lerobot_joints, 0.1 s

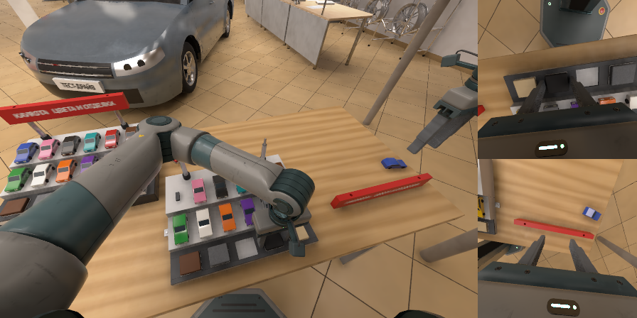R joints 92 76 -75 105 95 -106 13, 505 -516 237, 0 0 -100, 30 -95 0, 64. L joints 76 -1 -95 123 75 -94 -41, 322 -100 34, 0 0 -100, -25 97 0, 64. Torso joints 673. Base. Head 0 48. Camera 134 -3 597, 67 0 -75, 0 -100 0
{"right_j1.pos": 92.0, "right_j2.pos": 75.7, "right_j3.pos": -74.9, "right_j4.pos": 105.1, "right_j5.pos": 94.8, "right_j6.pos": -106.3, "right_j7.pos": 12.8, "right_grip.pos": 50, "left_j1.pos": 75.8, "left_j2.pos": -1.5, "left_j3.pos": -95.3, "left_j4.pos": 123.0, "left_j5.pos": 75.3, "left_j6.pos": -93.7, "left_j7.pos": -40.6, "left_grip.pos": 50, "t1.pos": 673.3, "forward.pos": 0.0, "left.pos": 0.0, "turn_left.pos": 0.0, "pan.pos": 0.0, "tilt.pos": 48.0}

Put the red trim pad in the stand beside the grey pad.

{"right_j1.pos": 92.0, "right_j2.pos": 75.7, "right_j3.pos": -74.9, "right_j4.pos": 105.1, "right_j5.pos": 94.8, "right_j6.pos": -106.3, "right_j7.pos": 12.8, "right_grip.pos": 50, "left_j1.pos": 76.5, "left_j2.pos": -1.5, "left_j3.pos": -94.3, "left_j4.pos": 123.2, "left_j5.pos": 76.5, "left_j6.pos": -94.2, "left_j7.pos": -40.0, "left_grip.pos": 55, "t1.pos": 673.4, "forward.pos": 0.1, "left.pos": -0.2, "turn_left.pos": 0.0, "pan.pos": -0.1, "tilt.pos": 48.0}
